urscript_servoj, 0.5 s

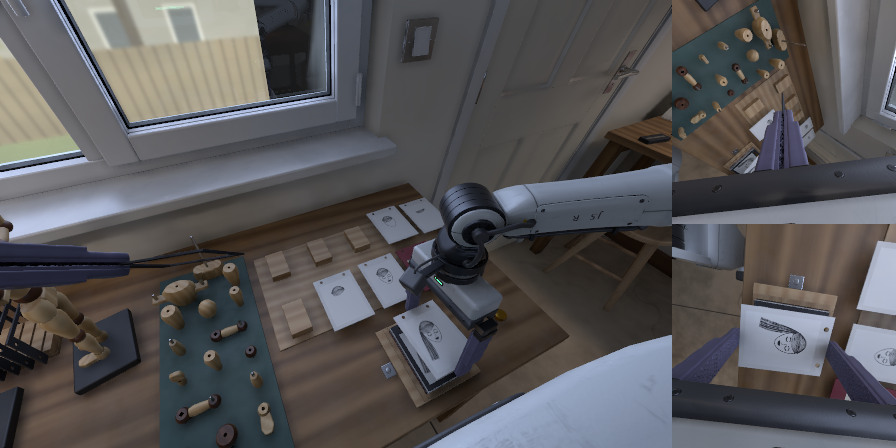R joints 85 72 -103 134 -98 82 -29, 280 -277 85, -13 -1 -99, 99 3 -13, 123. L joints 98 65 -75 136 90 -67 -34, 414 124 321, 45 -46 -77, 80 -18 57, 2. Torso joints 378. Base. Camera 145 -31 570, 66 -27 -70, -38 -92 0
servoj([1.4773, 1.2509, -1.7971, 2.3344, -1.7026, 1.4277, -0.5048]) # right
rq_move(9) # right
servoj([1.7104, 1.1430, -1.3146, 2.3731, 1.5651, -1.1728, -0.5992]) # left
rq_move(251) # left
set_torso([0.378])
set_base([0.000, 0.000, 0.0000])

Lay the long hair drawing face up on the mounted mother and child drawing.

servoj([1.4499, 1.2424, -1.8111, 2.3224, -1.7350, 1.4033, -0.5029]) # right
rq_move(17) # right
servoj([1.7108, 1.1423, -1.3147, 2.3732, 1.5649, -1.1734, -0.5966]) # left
rq_move(255) # left
